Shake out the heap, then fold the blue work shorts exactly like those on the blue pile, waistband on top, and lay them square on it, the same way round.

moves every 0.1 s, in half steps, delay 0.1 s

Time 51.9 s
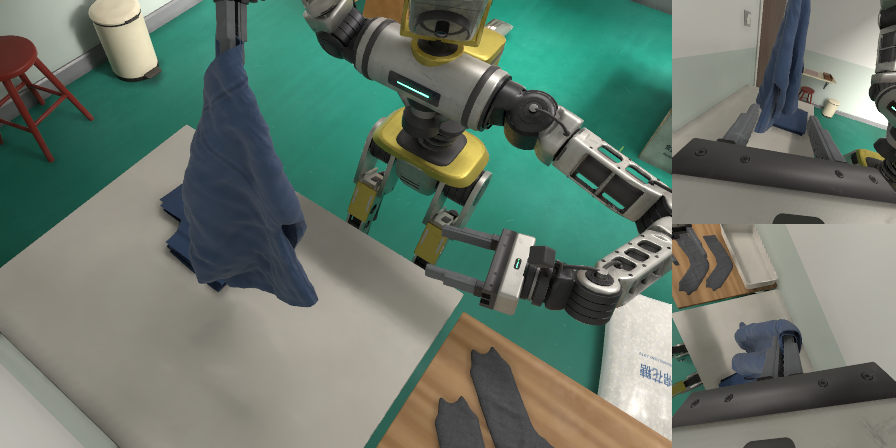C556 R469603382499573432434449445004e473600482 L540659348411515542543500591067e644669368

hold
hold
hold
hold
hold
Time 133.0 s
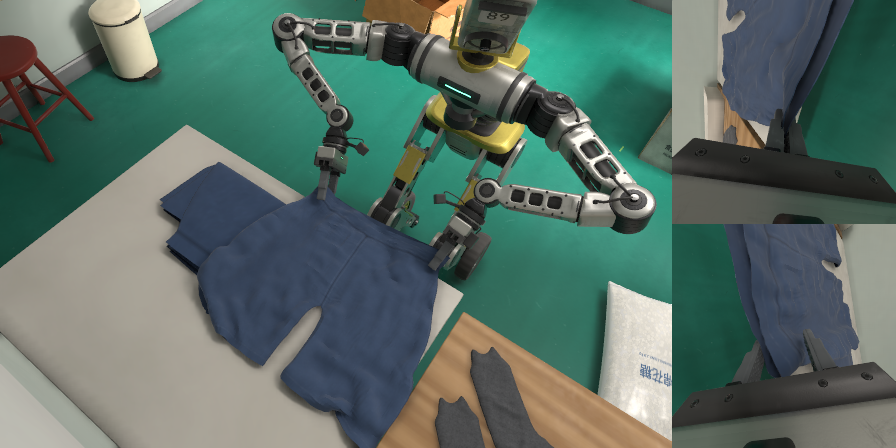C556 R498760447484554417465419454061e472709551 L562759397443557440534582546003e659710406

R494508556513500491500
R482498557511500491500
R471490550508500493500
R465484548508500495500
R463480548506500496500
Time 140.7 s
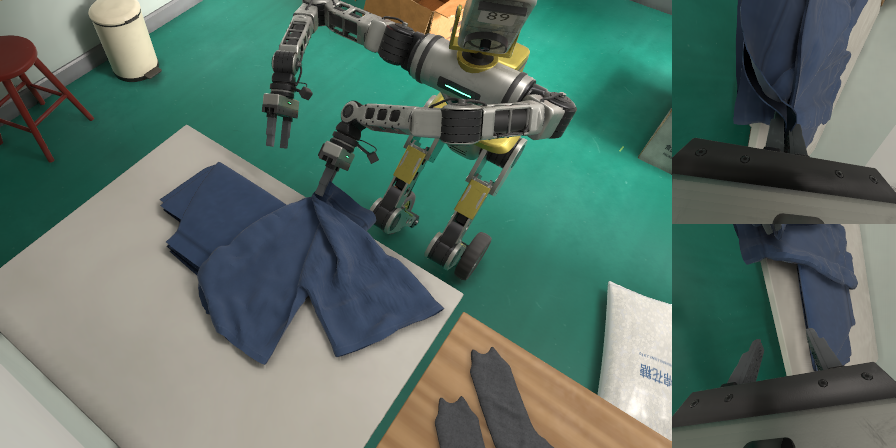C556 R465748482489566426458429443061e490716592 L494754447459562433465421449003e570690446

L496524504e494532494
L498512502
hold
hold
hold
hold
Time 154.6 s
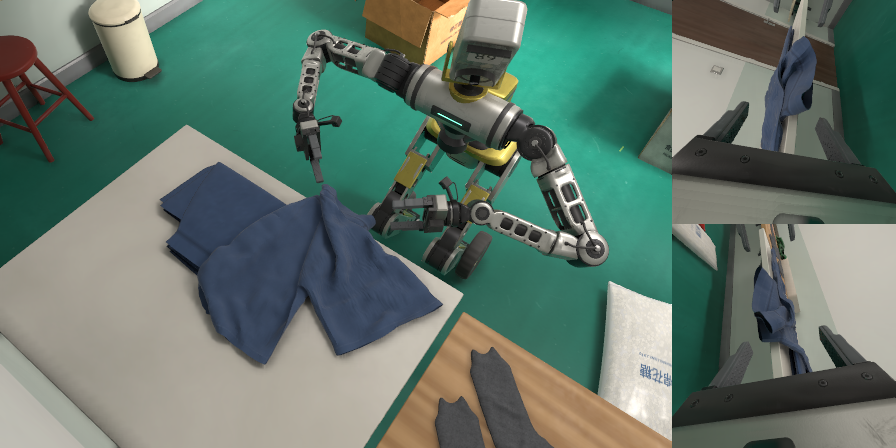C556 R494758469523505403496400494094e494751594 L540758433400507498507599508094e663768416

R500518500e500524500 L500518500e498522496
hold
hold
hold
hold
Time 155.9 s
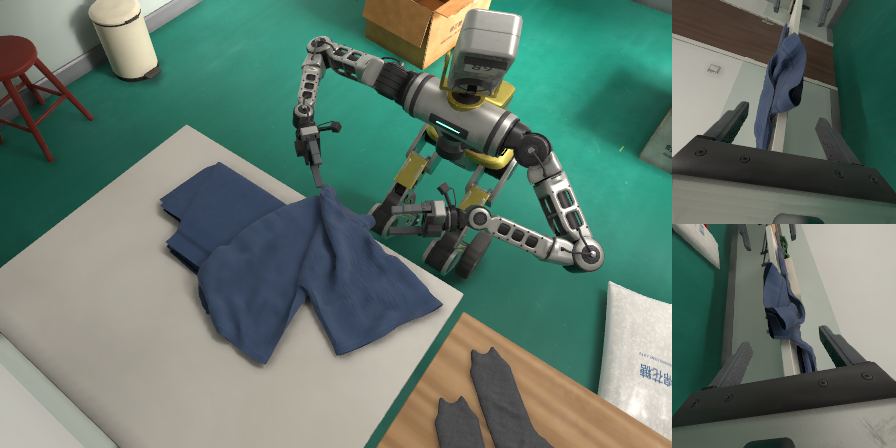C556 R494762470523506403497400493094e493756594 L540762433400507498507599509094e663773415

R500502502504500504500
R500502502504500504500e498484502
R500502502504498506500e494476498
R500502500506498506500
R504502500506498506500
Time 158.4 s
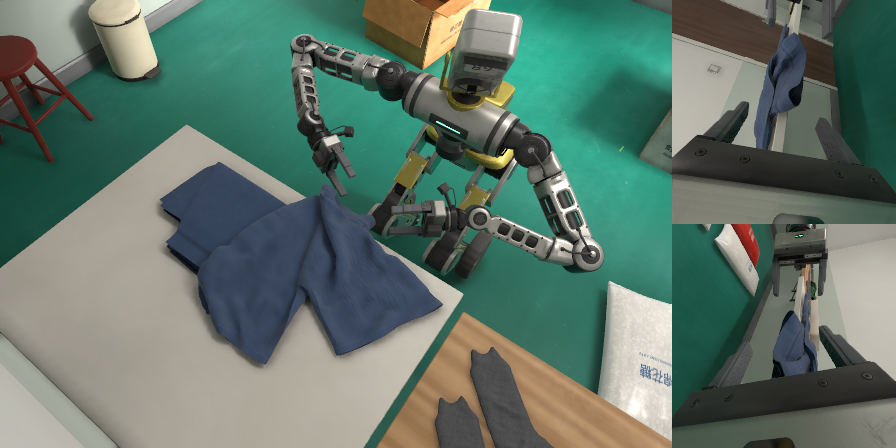C556 R514763461549522416518403485094e481744580 L540762433400507498507599509094e663773415

R518488493491496489500e503550492
R510488495493500490500e504542496
R502490498495502492500e508536501
R498490500495502492500e510534505
R492494501495504492500e512530507
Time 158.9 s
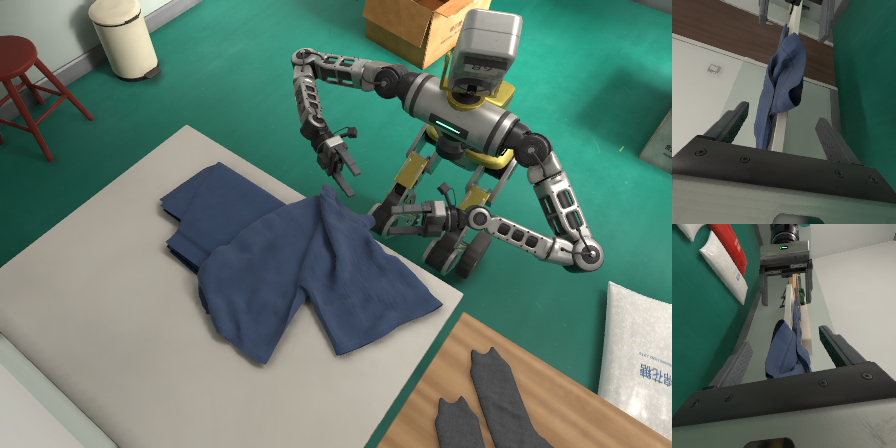C556 R518760460552513416510401491094e482755578 L540762433400507498507599509094e663773415

R488494503495506492500e513528511
R486494505495508492500e515526513
R482496507496508494500e517526515
R477498509496508494500e519524517
R475500510496510494500e521522519
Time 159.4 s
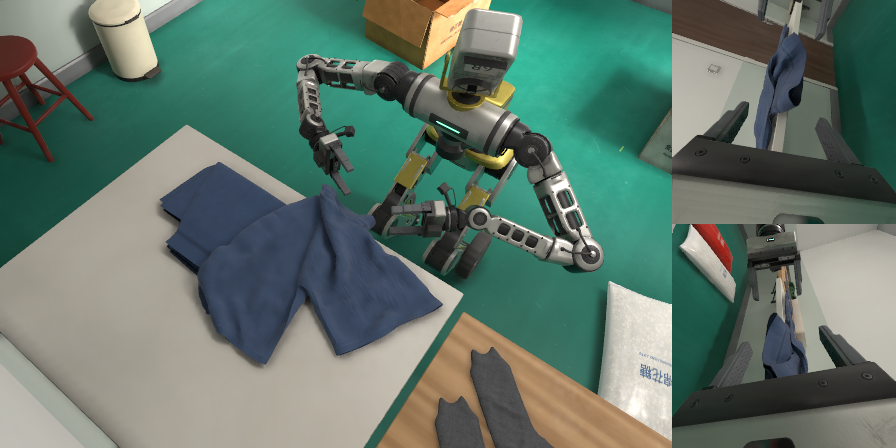C556 R513758461547505412502400495094e486763581 L540762433400507498507599509094e663773415

R475500512498510496500e521518519
R473502514500510496500e521514519
R473504514500512496500e521512521
R473504514500512498500
R473504514500510498500
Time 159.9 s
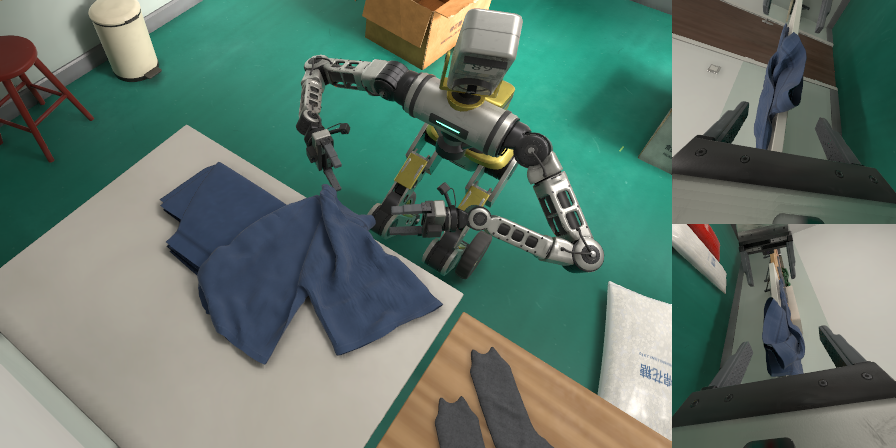C556 R506759465538502408498400496094e491768587 L540762433400507498507599509094e663773415

R475506516500510498500
R477506517500510498500
R477504515502510500500
R479506513502508500500
R483506513502506500500e511494515
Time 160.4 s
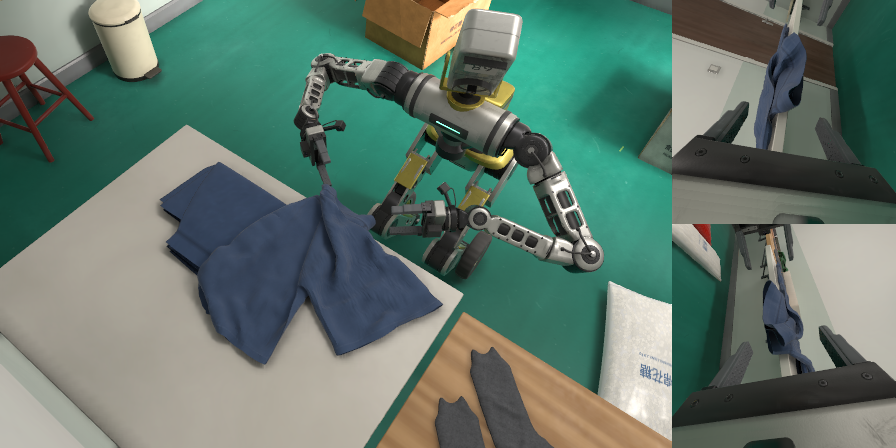C556 R499760469529503404496400496094e497770592 L540762433400507498507599508094e663773415

R483504511502506500500
R485502509502506500500
R489502509500506500500
R493502508500504500500
R494502504
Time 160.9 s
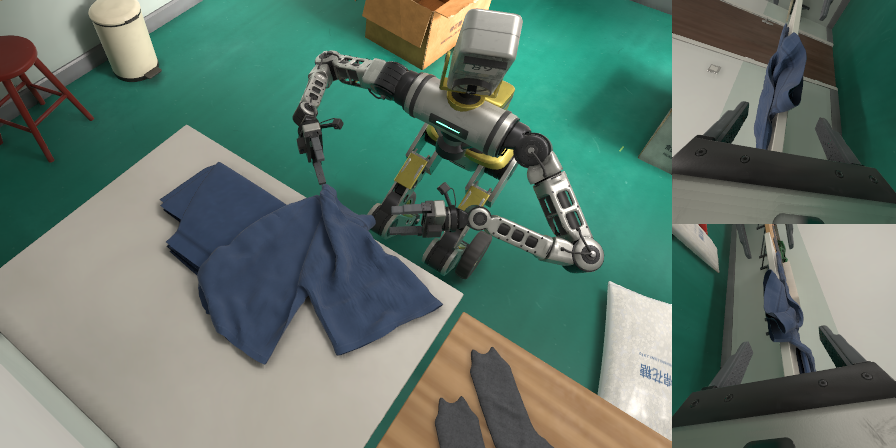C556 R495761473524504403496400495094e500769595 L540762433400507498507599509094e663773415

hold
hold
hold
R503500488 L492500501
R506500476 L480500503
R508500462 L470500500e462528502
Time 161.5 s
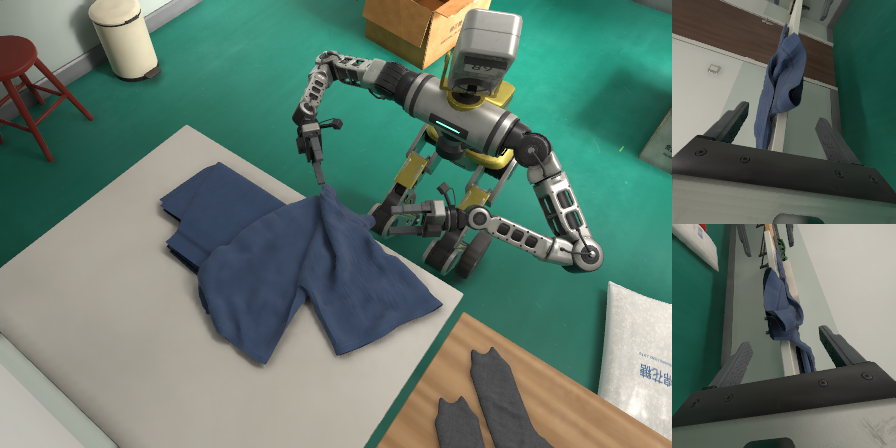C556 R495762472523504403496400495094e500769594 L539762433400507498507599509094e662774415

R509500452 L462500500e454536505
R509502448e453476459 L458500499e450536505
R509502450502502500500e459484455 L458500501e449534507
R507500450 L462500502e451530509
R507500452 L464500500e455528511
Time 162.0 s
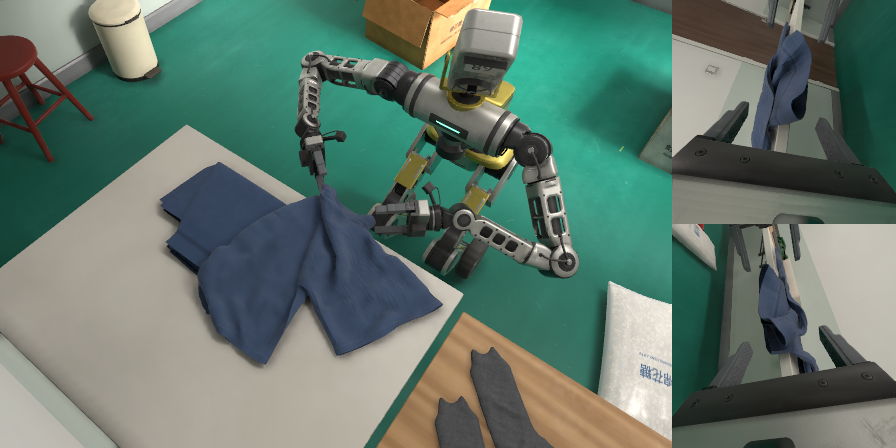C556 R497762459523505403496400494094e488763585 L529762433400507498507599509094e649782416

R507502460e476502460 L468500500500498502500
R506500470 L476500500
R505500482 L486500501500500500500
Le494504504
hold
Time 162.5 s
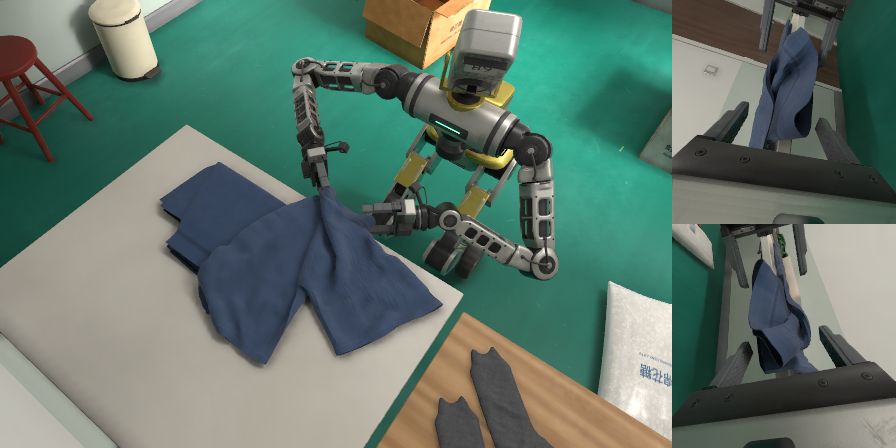C556 R499762450523505403496400494094e482762575 L521762433400506498506599508094e640787418

hold
R500500500500500500484 L500500500500500500483
hold
hold
hold
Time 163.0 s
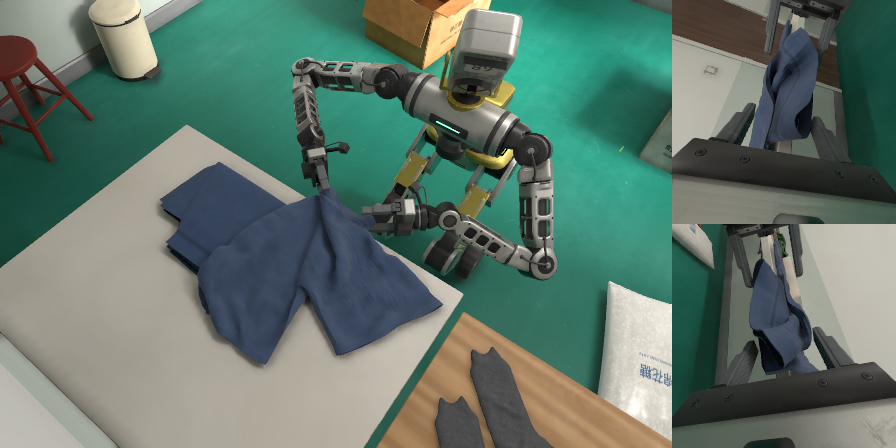C556 R499762450523505403496400494078e482762575 L521762433400506498506599508077e640788418

R500500500500500500483 L500500500500500500484
hold
R500500500500500500490 L500500500500500500486
R500500500500500500490
R500500500500500500495
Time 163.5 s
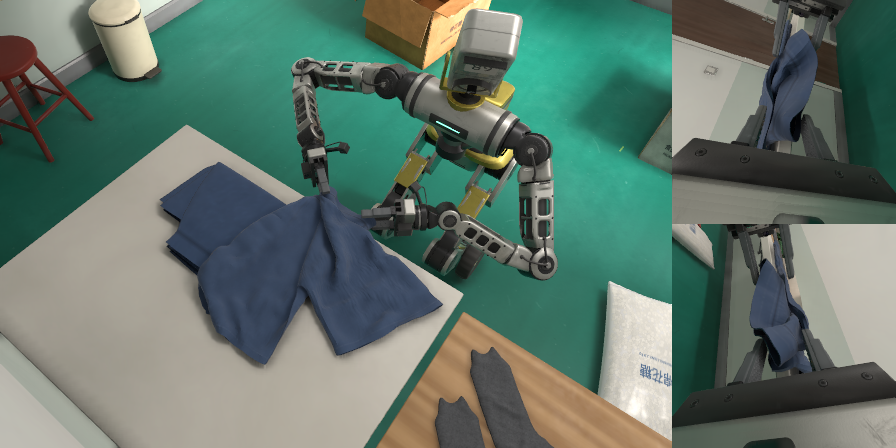C556 R499762450523505403496400494051e482762575 L521762433400506498506599508047e640788418

hold
R500498500500500500490 L500500500500500500486
R500498500500500500490
R500500500500500500497
hold
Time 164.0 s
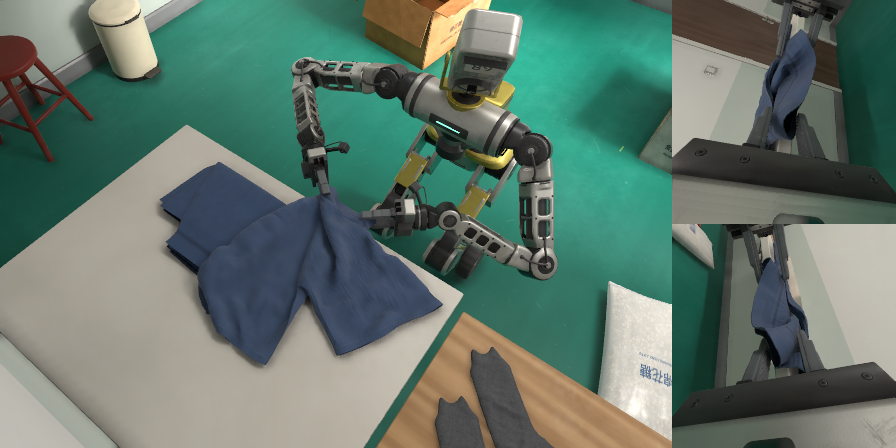C556 R499762450523505403496400494036e482762575 L521762433400506498506599508033e640788418

hold
R500500500500500500490 L500500500500500500490
hold
R500500500500500500497 L500500500500500500497
R500500500500500500490
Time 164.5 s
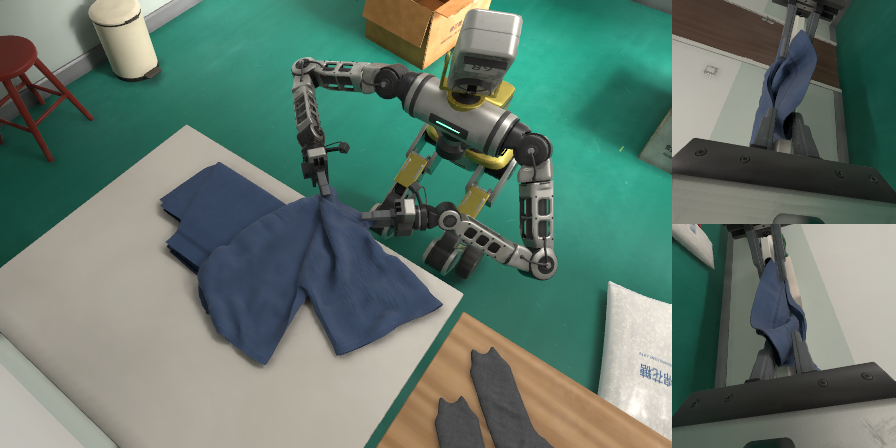C556 R499762450523505403496400494023e482762575 L521762433400506498506599508023e640788418

L500500500500500500490
R500500500500500500497
hold
hold
R500500500500500500495 L500500500500500500495
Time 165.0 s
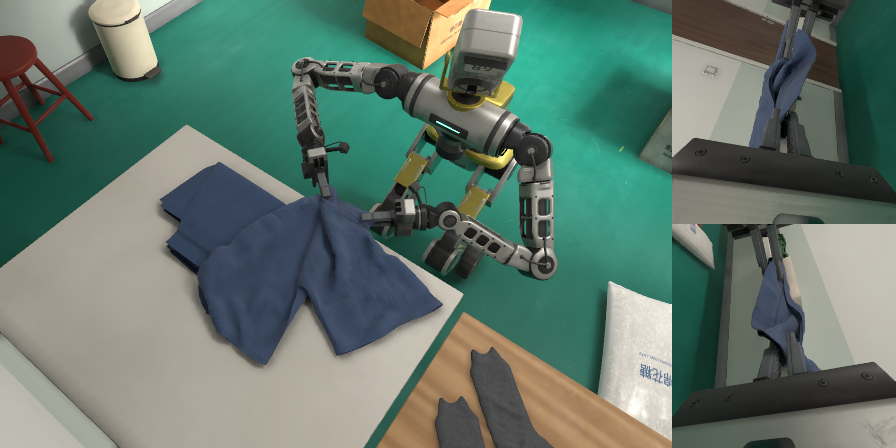C556 R499762450523505403496400494010e482762575 L521762434400506498506599508010e640788418

R500500500500500500495 L500500500500500500495
hold
hold
hold
R500500500500500500490 L500500500500500500490
hold
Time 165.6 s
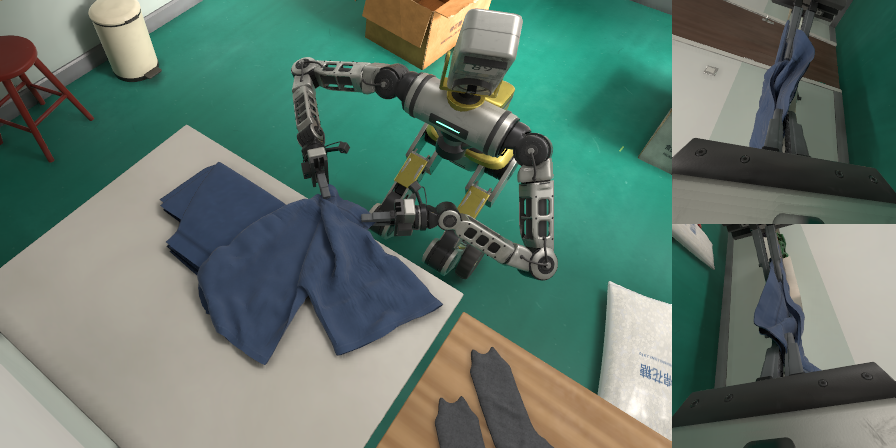C556 R499762450523505403496400494004e482762575 L521762434400506498506599508005e640788418

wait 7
R498500500500500500529
hold
hold
hold
hold
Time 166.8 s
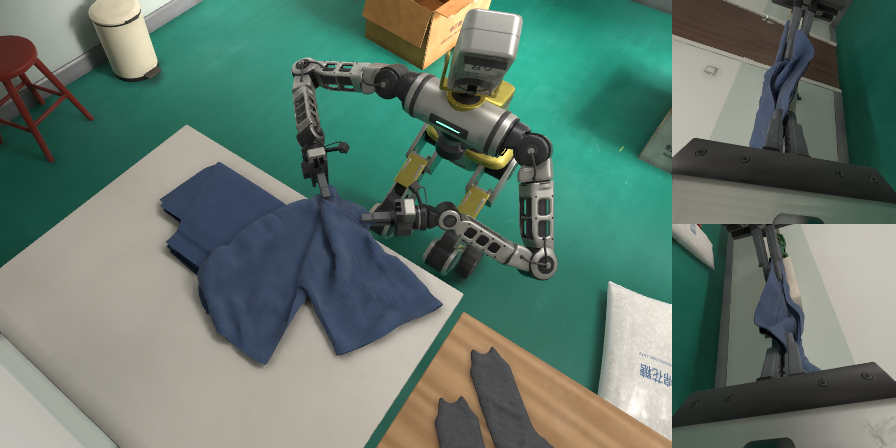C556 R499762450523505403496400494006e482762575 L521762434400506498506599508005e640788418

hold
hold
hold
R500500500500500500533
hold
hold
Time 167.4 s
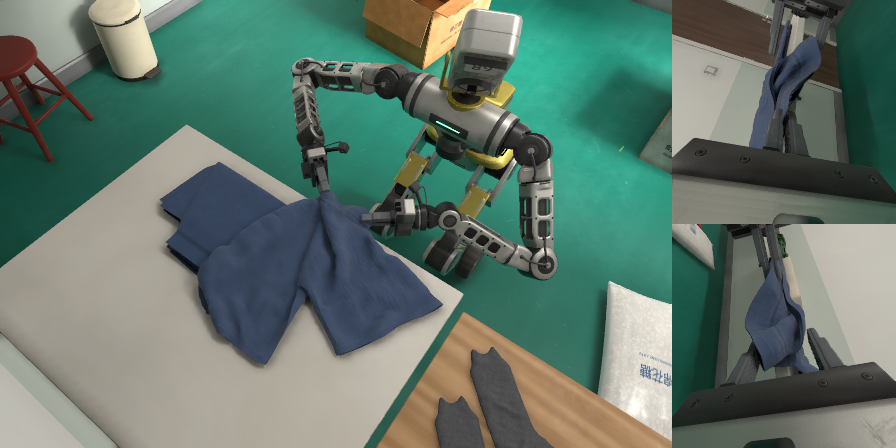C556 R499762450523505403496400494066e482762575 L521762434400506498506599508005e640788418

hold
R502500500500500500511
hold
R500500500
hold
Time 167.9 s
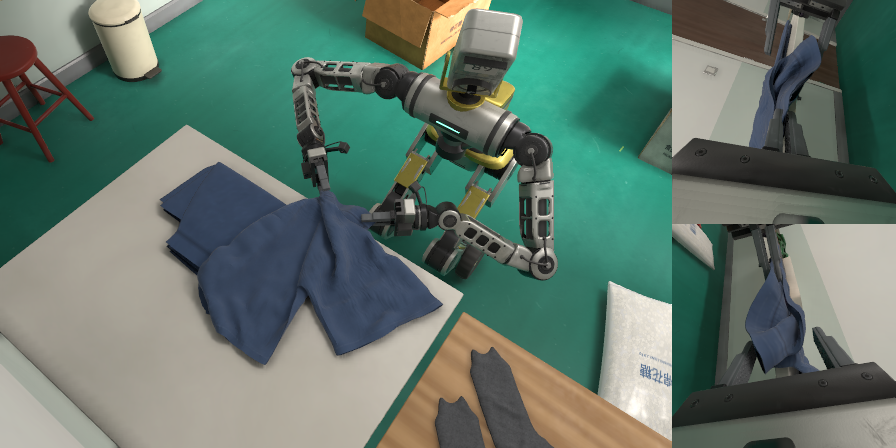C556 R499762450523505403496400494077e482762575 L521762434400506498506599508005e640788418

hold
R497500520
R491500540 Le499508508
R489498547
R489498545 Le497510508
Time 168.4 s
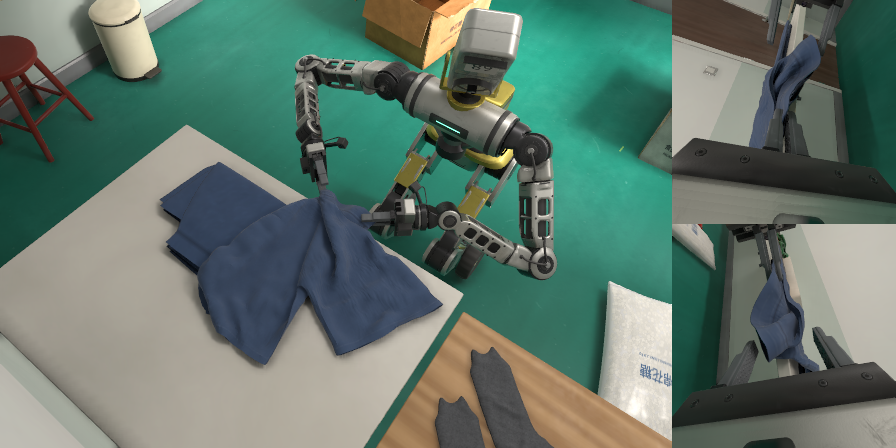C556 R498762455523505403496400494077e485763579 L521762434400506498506599508005e640788419

R487498547e541532541
R481496547502500498500e542532537 L500500498502498498500
R475494546504500496504e536518530 L500498498504498496500
R471484538513496489500 L498488496511496491500
R468474532521494481503 L498474494517494485500
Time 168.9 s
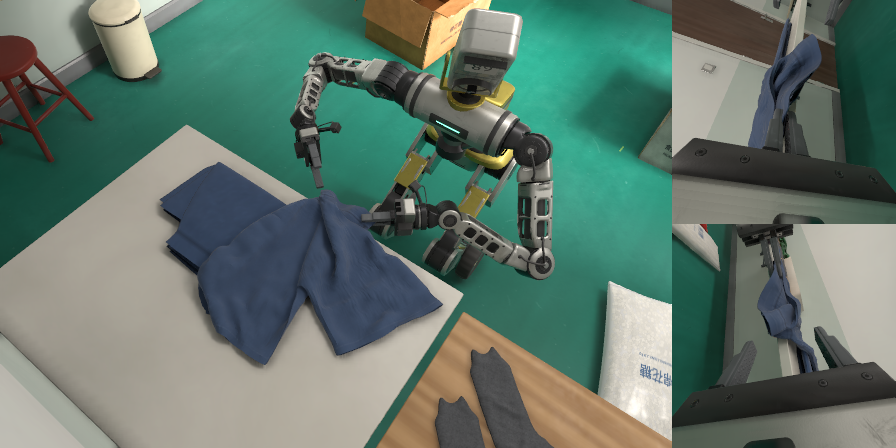C556 R493761468524507403493401491081e495768590 L521762433400509497508599511005e639790420

R466462524523494479500 L499458490519492481500
R467454518523494479503 L497446490521492481500
R469450514525494480500 L497440488521492481500
R473450508525494480503 L497438486521492481500
R478456501523492477500 L497440482519490479500
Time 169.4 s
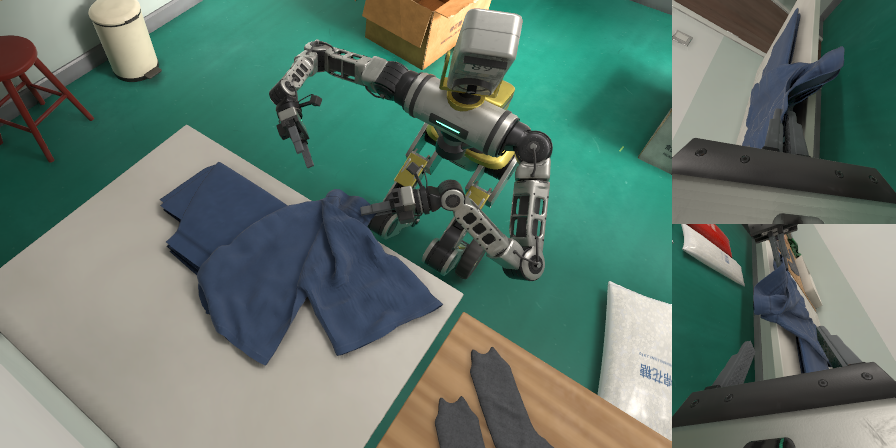C556 R484749474533524409475409467091e490756590 L520748430404527493524592531005e627780413

R478464495520490475503 L497446480515486479500
R477468490518488475500 L496448476512482477500
R475466486516488475500 L494448470510480475500
R473468482516488473500 L494448468510480475500
R473470480516488473505 L496450468510480475500
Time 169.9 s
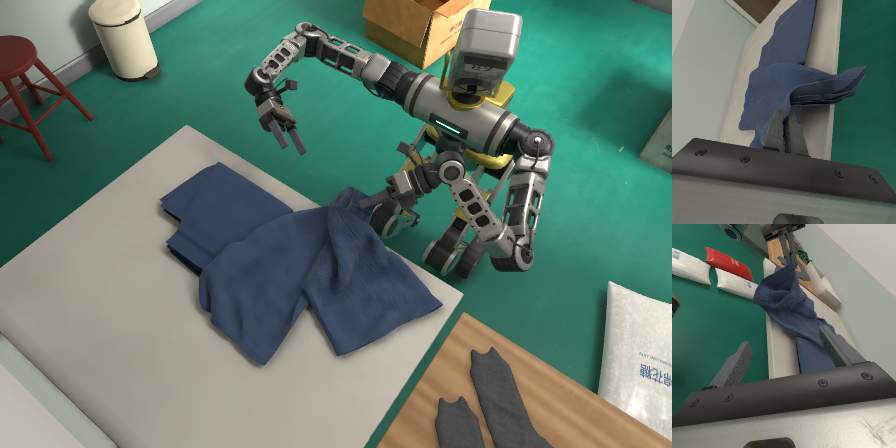C556 R477739472549530418460425448094e483735582 L519733424414549485537580547005e612760408

R475472480516488475500 L496454468508480474500
R479476483514488475500 L498460472508482474500
R483480485514494473500 L499468478506482476500
R487482487512500471500 L501472482501484480500
R491484487512504469500 L503476484499486480500e491436511
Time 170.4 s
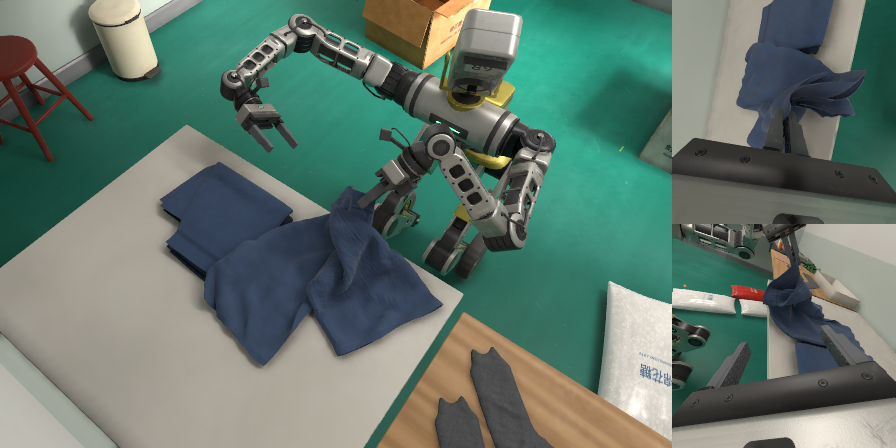C556 R471732467563527427448445434099e479719566 L518722416432569475545566560005e602738409

R491486485512508469500 L503478484499488480500e497432512
R491486485512508471500 L505478486497488482500e495436516
R493488486510508471500 L505482488497488480500e497438520
R495488486510508469500 L505484488497486480500e494440524
R497488488512508469500 L505484488497486482500e492444526
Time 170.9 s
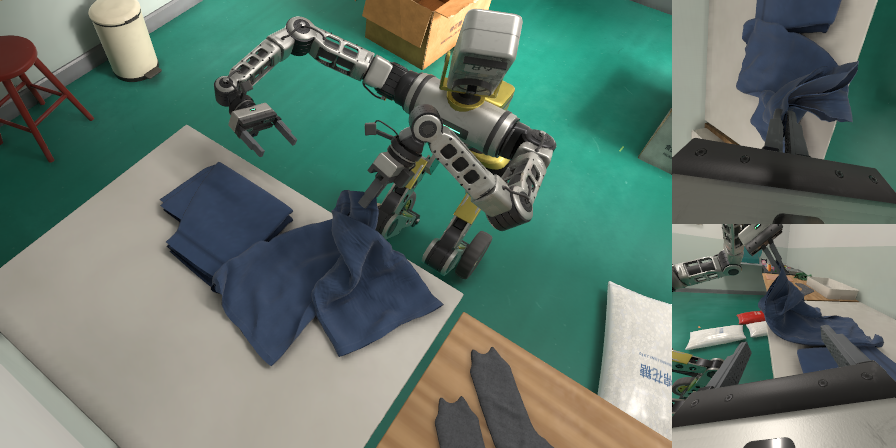C556 R469728463565515426431471434099e478718561 L519717412450580467550558564005e600721414

R499492488512508471500 L505488490497488482500e490450527
R501494486512508471500 L505490492499488480500e488454531
R503496490510506475500 L504494496499490484500e488464527
R502496494505504482500 L506496498499492488500
R502498496503504490500 L504498498499496492500
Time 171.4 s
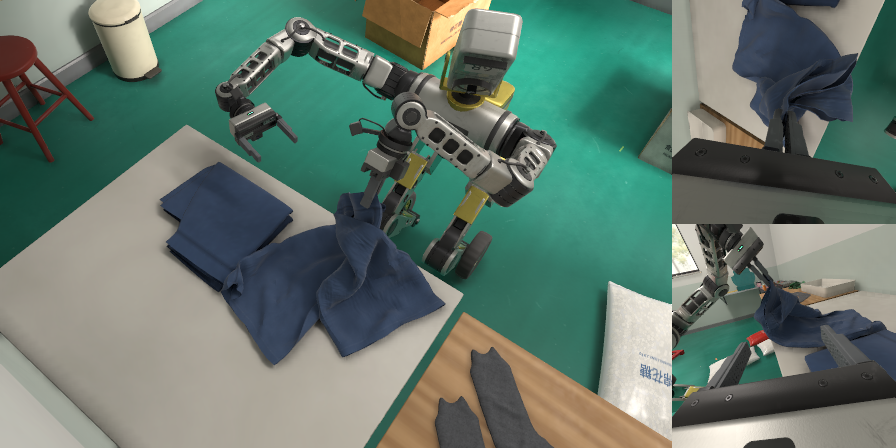C556 R469726460563506423423497437099e477718560 L520715410468586461552551569005e597708421

hold
R500500500500500500500
hold
hold
hold
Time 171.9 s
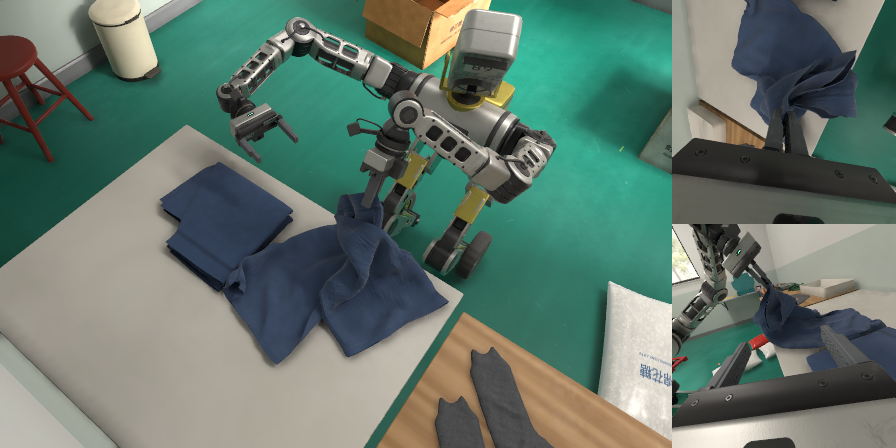C556 R469726459562505422422500438099e478718561 L521714410470587460552550569005e596707423

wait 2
R500498500
R500496500 L500496500e504492500
R500490500e498494502 L500488500e504484500
R500482500e498488502 L502480502e502480500
R500476500e500478500 L500476502e500476500
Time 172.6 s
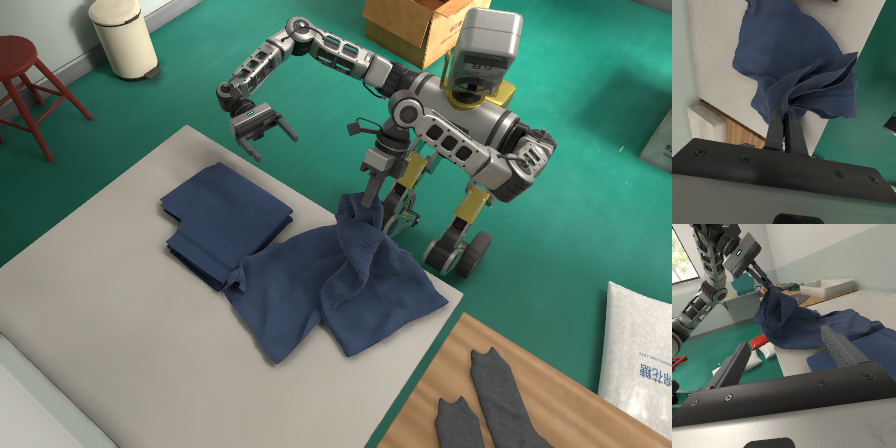C556 R469725459562505422422500438099e477717561 L521713410470587460552550569005e597705423

R500468500e500468500 L500470500e500468500
R500462500e500460500 L500462500e500460500
R500458500e500456500 L502454500e500456502
R500452500e502456500 L502450500e498454504
R500448502e502456500 L500448502e497452508
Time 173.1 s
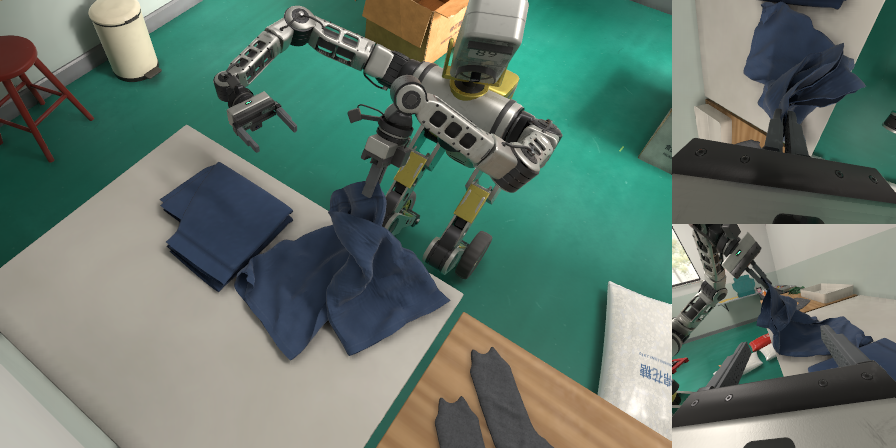C556 R469715459562505422422500438099e477708561 L521704410470587460552550569005e597696423

R502454502e502458500 L500454502e498456504
R502462500e500460500 L500460500e500460500
R500460498e500460500 L500458498e500458500
R498458500e500460500 L500456500e500458500
R500458502e500458500 L500456502e500458500
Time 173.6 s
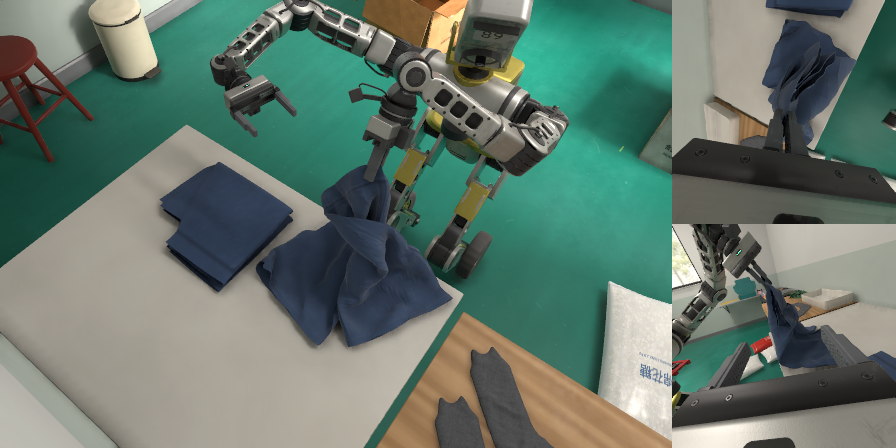C556 R470702459562505422422500438099e477696561 L521691410470587460552550569005e596683424

R500458500e500458500 L500458502e500458500
R500456500e500458500 L502458500e500456500
R500460500e500458500 L500460500e500458500
R500458500e500458500 L500456500e500458500
R500456500e500456500 L500454500e500456502
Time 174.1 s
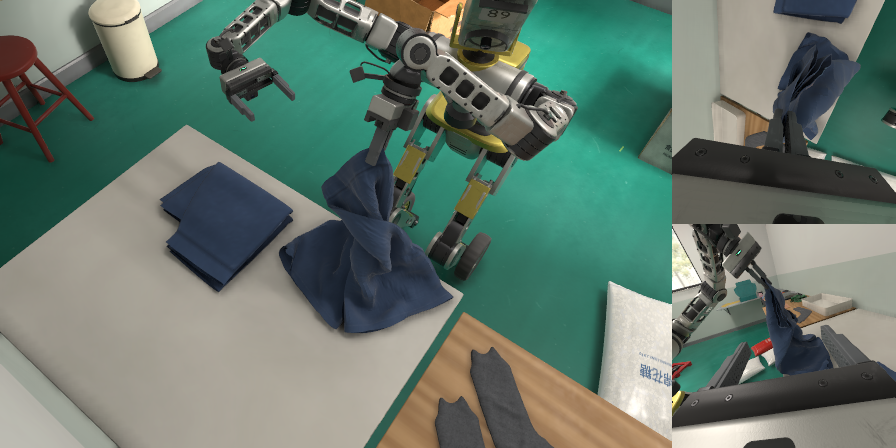C556 R469691459562505422422500438099e477684561 L521679410470587460552550569005e596672423

R500458500e500458500 L502458500e500458500
R502458500e500458500 L500458502e500458502
R500460500e500460500 L500458500e500458502
R500460500e500460500 L500458500e500460500
R500460500e500458500 L502458500e500458500
